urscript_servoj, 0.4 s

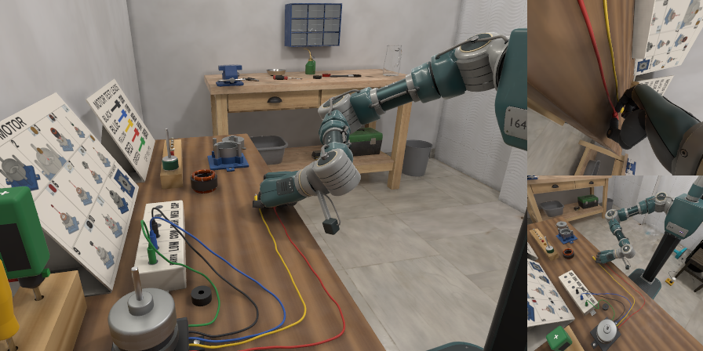R joints 54 44 -78 108 8 -112 47, 508 -274 822, -16 -75 -64, 98 -20 0, 3, tips 17 34 106, 18 61 108, 7 43 74, -10 40 66, -21 39 59. Torso joints 646. Base. Camera 773 449 1222, -29 -88 -38, -95 32 -1
servoj([0.9387, 0.7711, -1.3590, 1.8896, 0.1328, -1.9619, 0.8254])
rq_move(247)
set_thumb([0.017, 0.034, 0.106])
set_index([0.018, 0.061, 0.108])
set_middle([0.007, 0.043, 0.074])
set_ring([-0.010, 0.040, 0.066])
set_little([-0.021, 0.039, 0.059])
set_torso([0.646])
set_base([0.000, 0.000, 0.0000])

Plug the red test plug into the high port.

servoj([0.9358, 0.7770, -1.3534, 1.8957, 0.1469, -1.9588, 0.8245])
rq_move(255)
set_thumb([0.017, 0.037, 0.106])
set_index([0.018, 0.056, 0.108])
set_base([0.000, 0.000, -0.0002])
